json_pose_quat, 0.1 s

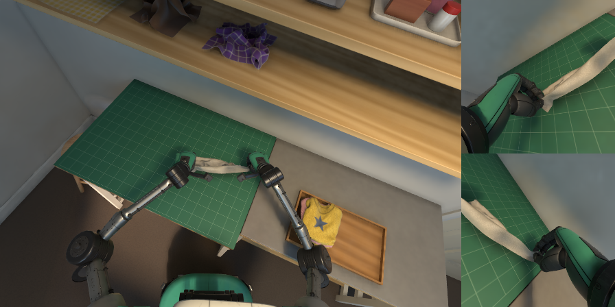R 637 -130 126, 12 2 -99, 98 18 12, 0, tips 15 46 121, 20 58 125, 4 55 124, -13 52 122, -27 54 109. L 625 126 113, 11 -2 -99, -99 7 -11, 0, tips 17 -46 122, 22 -57 125, 5 -53 124, -13 -50 121, -27 -52 110. Base. Camera 209 53 1007, 48 -9 -87, 2 -99 12
{"right": {"position": [0.637, -0.130, 0.126], "rotation": [0.038, 0.640, 0.766, 0.046], "gripper": 0.000, "thumb": [0.015, 0.046, 0.121], "index": [0.020, 0.058, 0.125], "middle": [0.004, 0.055, 0.124], "ring": [-0.013, 0.052, 0.122], "little": [-0.027, 0.054, 0.109]}, "left": {"position": [0.625, 0.126, 0.113], "rotation": [0.033, -0.680, 0.731, -0.047], "gripper": 0.000, "thumb": [0.017, -0.046, 0.122], "index": [0.022, -0.057, 0.125], "middle": [0.005, -0.053, 0.124], "ring": [-0.013, -0.050, 0.121], "little": [-0.027, -0.052, 0.110]}, "base": [0.000, 0.000, 0.000]}

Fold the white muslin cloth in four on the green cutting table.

{"right": {"position": [0.631, -0.128, 0.149], "rotation": [0.039, 0.651, 0.756, 0.047], "thumb": [0.018, 0.061, 0.114], "index": [0.020, 0.045, 0.120], "middle": [0.005, 0.051, 0.123]}, "left": {"position": [0.626, 0.128, 0.134], "rotation": [0.037, -0.670, 0.740, -0.050], "thumb": [0.018, -0.063, 0.114], "index": [0.021, -0.044, 0.120], "middle": [0.004, -0.048, 0.122]}}
